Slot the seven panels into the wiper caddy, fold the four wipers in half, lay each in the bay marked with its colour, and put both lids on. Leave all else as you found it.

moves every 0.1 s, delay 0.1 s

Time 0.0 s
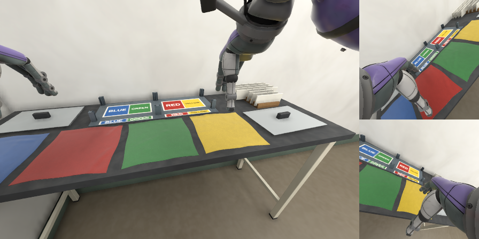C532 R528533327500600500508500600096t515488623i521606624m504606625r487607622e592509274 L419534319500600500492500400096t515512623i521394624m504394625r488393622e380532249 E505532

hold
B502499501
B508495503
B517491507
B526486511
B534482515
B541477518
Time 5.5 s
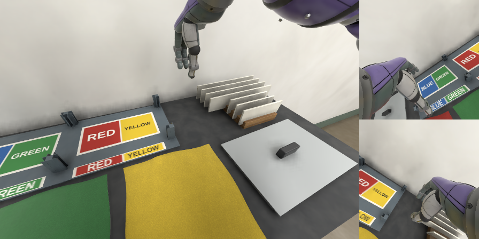C541 R507535333500600500464500593039t515519624i521573626m504573625r488573622e587514303 L388530276500600500535500406096t515512623i521394624m504394625r488393622e382528197 E480541

R537511506t500509500i500494500m500495500r500495500
R536511506t500503499i500496499m500498499r500496500
R536511505t501513496i500488497m500494498r500497500
R535512505t500501500i500499500m500499500
R535514505t501510498i500495499m500498500
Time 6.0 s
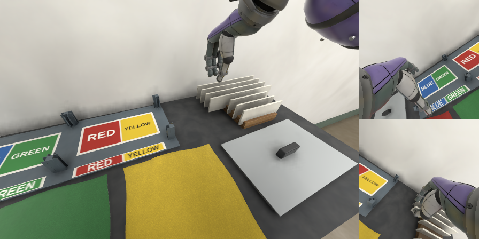C541 R526540336500600500464500593016t515531623i521560625m504563624r488563622e603521294 L388530276500600500535500406096t515512623i521394624m504394625r488393622e382528197 E480541

R535515506500499500500t499495502i500505501m500501501
R535515506t500497502i500503501
R535515505t499495501
R534517505t500499500
R534517505
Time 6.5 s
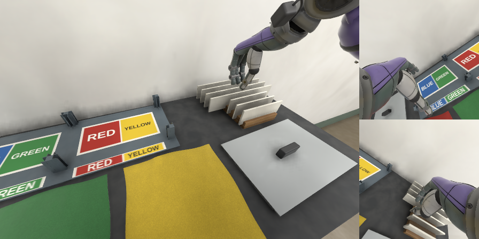C541 R545548339500600500463500593016t515531625i521562626m504562625r488563622e614528281 L388530276500600500535500406096t515512623i521394624m504394625r488393622e382528197 E480541

R534517506
R534517505
R531516505
R528514504
R523511503
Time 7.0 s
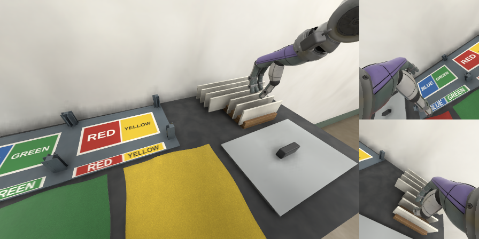C541 R562556342499600500463500593016t515531624i521562626m504562625r488563622e622531269 L388530276500600500535500406096t515512623i521394624m504394625r488393622e382528197 E480541

R517508502
R510506502
R505503501
hold
R500500500
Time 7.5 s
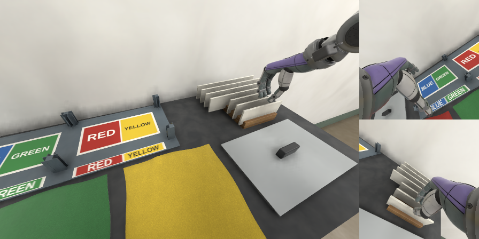C541 R569560343500600500463500593016t515531624i521562626m504562625r488563622e624532264 L388530276500600500535500406096t515512623i521394624m504394625r488393622e382528197 E480541

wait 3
R500501500501500500500
R501502499
R501503499502500501500
R501504499503500501500e503504493
R501505498504500501500e504505493
